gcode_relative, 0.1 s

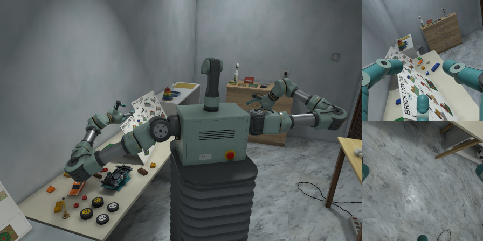R 346 -380 393, 51 30 -81, 70 -69 19, 142, tips 0 -82 147, 71 41 147, -71 41 147. L 475 349 402, 79 -61 -7, -60 -79 13, 59, tips 0 38 147, 32 -18 147, -32 -18 147. Base. Camera -944 330 901, 91 -19 -37, -20 -98 2

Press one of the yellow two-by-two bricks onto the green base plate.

T1 G91 G1 X0.3 Y0.1 Z-0.1
T2 G91 G1 X0.3 Y0.1 Z-0.2
